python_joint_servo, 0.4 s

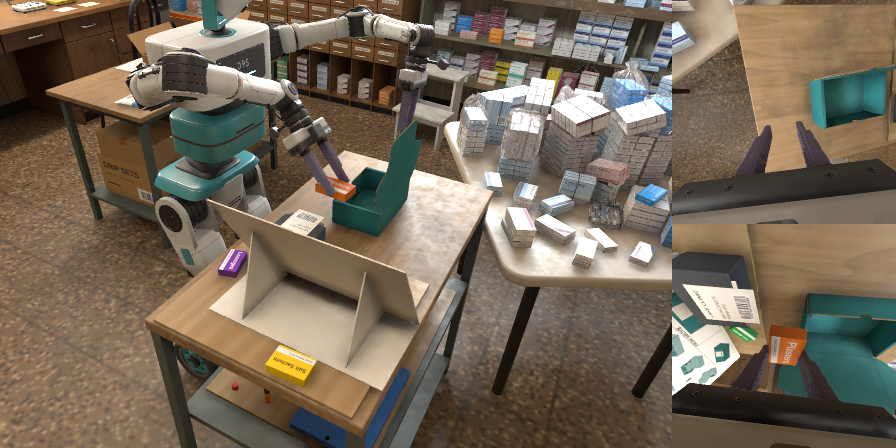R joints 116 27 -117 122 -120 71 106, 510 -98 152, 65 -3 -76, 4 100 0, 54. L joints 103 53 -96 82 -72 89 -147, 522 293 173, 1 -21 -98, 5 -98 21, 45. Torso joints 386. Base. Camera 1050 -1058 811, -40 71 -58, 86 51 3
right.servo_j([2.028, 0.464, -2.049, 2.129, -2.089, 1.248, 1.845])
right.gripper.move(0.054)
left.servo_j([1.802, 0.919, -1.681, 1.431, -1.264, 1.549, -2.574])
left.gripper.move(0.045)
torso.move(0.386)
base.move(0.000, 0.000, 0.000)

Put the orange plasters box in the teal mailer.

right.servo_j([1.855, 0.212, -2.061, 1.844, -2.175, 1.141, 1.818])
right.gripper.move(0.052)
left.servo_j([1.800, 0.920, -1.682, 1.433, -1.265, 1.546, -2.574])
